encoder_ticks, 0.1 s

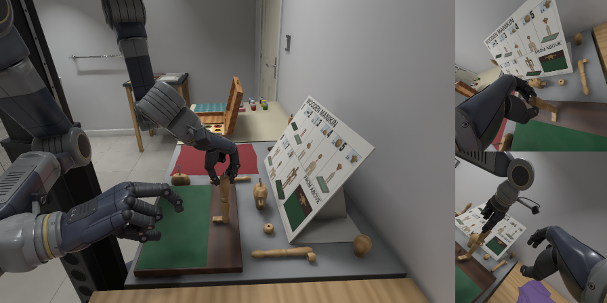R joints 84 -15 -18 101 82 -101 -94, 365 -245 208, 62 44 -64, 52 38 76, 50, tips 15 15 125, 24 79 126, 6 79 125, -10 40 66, -21 39 60. L joints -49 27 -6 79 -38 -110 87, 415 -36 159, 0 3 -100, -70 -71 -2, 16, tips 15 -31 124, 24 -65 126, 6 -59 124, -10 -43 56, -22 -42 51. Torso joints 717. Base. Camera 541 -524 491, -20 87 -46, 98 21 -3
3000,1877,1843,3198,2976,893,976,50,15,15,125,24,79,126,6,79,125,-10,40,66,-21,39,60,1491,2359,1982,2947,1621,800,3038,16,15,-31,124,24,-65,126,6,-59,124,-10,-43,56,-22,-42,51,717,0,0,2048

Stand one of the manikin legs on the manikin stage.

3000,1877,1843,3198,2976,894,976,50,15,14,125,24,79,126,6,80,125,-10,40,67,-21,39,59,1486,2358,1980,2932,1619,809,3052,1,17,-47,119,22,-51,121,6,-55,122,-10,-43,56,-21,-42,51,717,0,0,2048
